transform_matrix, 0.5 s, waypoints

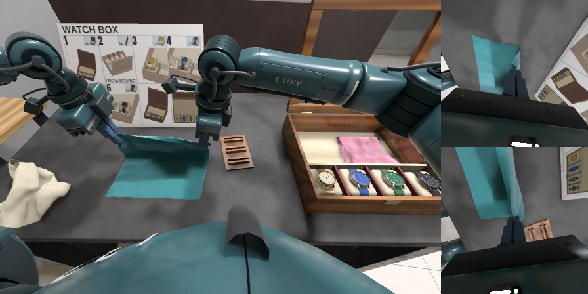R 417 82 95, 4 21 -98, 99 9 6, 2. L 402 296 100, 8 -20 -98, 100 5 8, 2. Base. Head 6 49. Camera 107 8 433, 66 7 -75, 10 -100 0
right matrix: -0.103 0.994 0.043 0.417 0.974 0.092 0.209 0.082 0.204 0.063 -0.977 0.095; gripper: 0.002
left matrix: -0.036 0.996 0.085 0.402 0.978 0.053 -0.200 0.296 -0.204 0.076 -0.976 0.100; gripper: 0.002
base: 0.000 0.000 0.000
head: 0.100 0.851

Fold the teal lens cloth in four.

right matrix: -0.108 0.987 0.119 0.391 0.973 0.080 0.215 0.088 0.203 0.139 -0.969 0.083; gripper: 0.001
left matrix: -0.031 0.986 0.164 0.379 0.979 0.063 -0.192 0.302 -0.199 0.155 -0.968 0.088; gripper: 0.000
head: 0.101 0.851
